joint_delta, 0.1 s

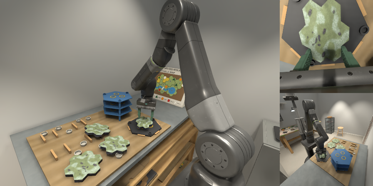R joints 7 39 96 0 45 46, 501 -120 49, 1 0 -100, 81 59 1, 65. Torso joints 464. Base. Camera -3 402 458, 70 -64 -32, -66 -75 5

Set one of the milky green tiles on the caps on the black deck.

R501501500500500499532 B500500500
